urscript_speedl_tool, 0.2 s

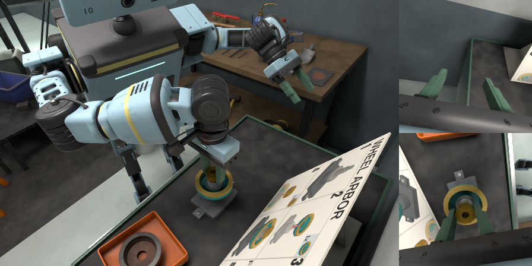R 2 478 390, 0 100 0, -71 0 71, 34. L 275 437 640, 56 63 -55, -71 1 -71, 70. Camera 586, -4 67 74, 100 6 0

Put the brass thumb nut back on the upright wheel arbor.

speedl(in_tool([0.000, 0.000, 0.000, 0.00, 0.02, 1.83]), a=5) # right
rq_move(201) # right
speedl(in_tool([0.000, 0.000, 0.000, 0.00, 0.00, 0.00]), a=5) # left
rq_move(92) # left
